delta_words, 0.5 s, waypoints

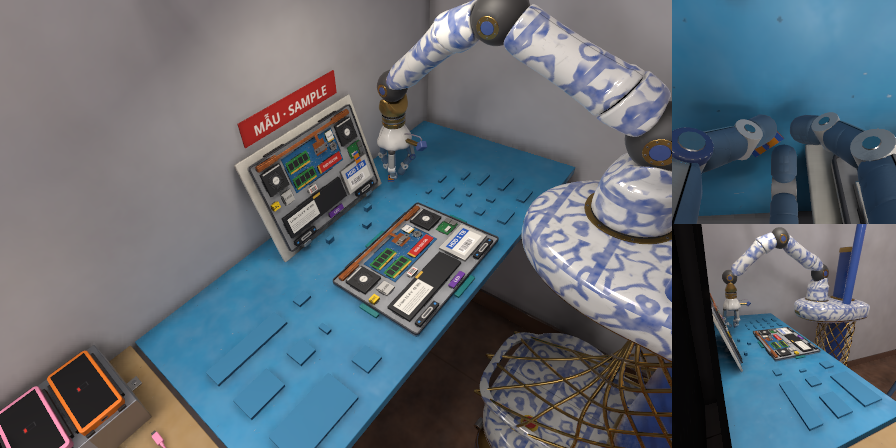R 81 726 999, 0 100 -1, -97 0 -23, 13, tips 0 -15 147, 12 7 146, -13 7 147. Base. Camera 775, -8 67 74, 99 12 0

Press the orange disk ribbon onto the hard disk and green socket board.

R left 10 down 10 away 38 ccw 8t500500500i500500500m500500499 B500500500
